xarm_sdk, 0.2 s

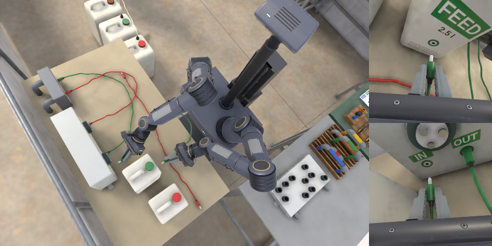R 618 -42 79, 74 21 -65, -3 -94 -33, 13. L 446 87 81, 75 -30 -59, 6 -86 51, 13. Base. Camera 650 204 1238, -31 -19 -93, -80 58 15
right.set_servo_cartesian([618.3, -41.7, 78.8, -152.6, -43.4, -21.3])
right.set_gripper_position(101)
left.set_servo_cartesian([446.3, 86.6, 80.5, 139.5, -38.6, 31.7])
left.set_gripper_position(100)
base.move(0.0, 0.0, 0.0)

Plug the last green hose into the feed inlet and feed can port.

right.set_servo_cartesian([637.4, -33.4, 70.0, -152.0, -43.3, -20.7])
right.set_gripper_position(0)
left.set_servo_cartesian([465.5, 83.4, 68.8, 139.8, -39.2, 29.7])
left.set_gripper_position(0)
base.move(-0.2, 0.1, 0.0)
